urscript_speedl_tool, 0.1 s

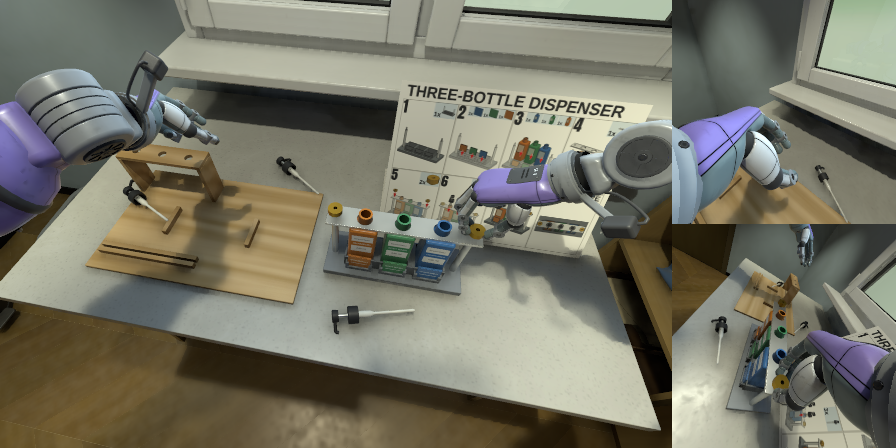R 234 417 289, 0 100 0, -87 0 50, 17, tips 15 31 124, 24 63 125, 6 62 125, -10 42 56. L -221 329 427, 46 78 42, 67 0 -74, 34, tips 15 -22 125, 24 -71 125, 7 -71 125, -10 -40 66. Base. Head 3 54. Camera 573, 0 81 58, 100 0 0

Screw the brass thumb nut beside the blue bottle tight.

speedl(in_tool([0.000, 0.000, 0.000, 0.05, 0.06, 1.25]), a=5) # right
rq_move(249) # right
set_thumb([0.000, 0.000, 0.000]) # right
set_index([0.000, 0.000, 0.000]) # right
set_middle([0.000, 0.000, 0.000]) # right
set_ring([0.000, 0.000, 0.000]) # right
speedl(in_tool([0.000, 0.000, 0.000, 0.00, 0.00, 0.00]), a=5) # left
rq_move(164) # left
set_thumb([0.000, 0.000, 0.000]) # left
set_index([0.000, 0.000, 0.000]) # left
set_middle([0.000, 0.000, 0.000]) # left
set_ring([0.000, 0.000, 0.000]) # left
set_base([0.000, 0.000, 0.00])
set_head([0.00, 0.00])
